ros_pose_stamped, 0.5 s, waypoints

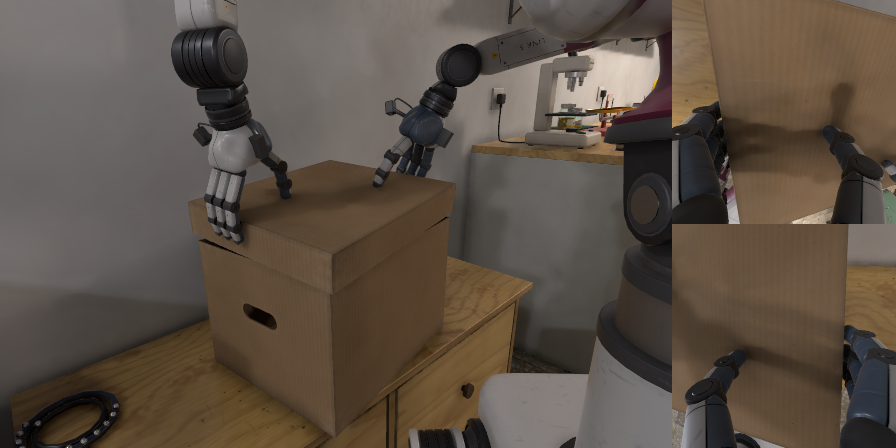R 478 250 336, 4 48 -88, 85 -47 -22, 107, tips 0 -54 147, 23 70 145, 0 70 145, -23 71 145. L 313 476 327, 32 -11 -94, 75 -57 33, 108, tips 0 55 147, 23 -70 145, 0 -70 145, -23 -70 145. Camera -296 308 492, 95 7 -31, 7 -100 -3
right_pose: {position: {x: 0.4783, y: 0.2503, z: 0.3355}, orientation: {x: -0.847, y: -0.470, z: -0.139, w: 0.206}}
right_gripper: {position: 0.1070}
right_thumb: {thumb_x: 0.0000, thumb_y: -0.0544, thumb_z: 0.1474}
right_index: {index_x: 0.0230, index_y: 0.0698, index_z: 0.1451}
right_middle: {middle_x: 0.0000, middle_y: 0.0703, middle_z: 0.1451}
right_ring: {ring_x: -0.0230, ring_y: 0.0707, ring_z: 0.1447}
left_pose: {position: {x: 0.3126, y: 0.4761, z: 0.3269}, orientation: {x: 0.878, y: 0.445, z: 0.121, w: 0.126}}
left_gripper: {position: 0.1076}
left_thumb: {thumb_x: 0.0000, thumb_y: 0.0555, thumb_z: 0.1473}
left_index: {index_x: 0.0230, index_y: -0.0699, index_z: 0.1451}
left_middle: {middle_x: 0.0000, middle_y: -0.0698, middle_z: 0.1453}
left_ring: {ring_x: -0.0230, ring_y: -0.0696, ring_z: 0.1454}

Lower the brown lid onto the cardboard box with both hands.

right_pose: {position: {x: 0.4861, y: 0.2606, z: 0.3268}, orientation: {x: -0.846, y: -0.475, z: -0.124, w: 0.207}}
right_gripper: {position: 0.0917}
right_thumb: {thumb_x: 0.0000, thumb_y: -0.0544, thumb_z: 0.1484}
right_index: {index_x: 0.0230, index_y: 0.0579, index_z: 0.1481}
right_middle: {middle_x: 0.0000, middle_y: 0.0580, middle_z: 0.1481}
right_ring: {ring_x: -0.0230, ring_y: 0.0587, ring_z: 0.1477}
left_pose: {position: {x: 0.3325, y: 0.4771, z: 0.3162}, orientation: {x: 0.878, y: 0.447, z: 0.108, w: 0.132}}
left_gripper: {position: 0.0925}
left_thumb: {thumb_x: 0.0000, thumb_y: 0.0514, thumb_z: 0.1476}
left_index: {index_x: 0.0230, index_y: -0.0559, index_z: 0.1481}
left_middle: {middle_x: 0.0000, middle_y: -0.0569, middle_z: 0.1483}
left_ring: {ring_x: -0.0230, ring_y: -0.0565, ring_z: 0.1485}
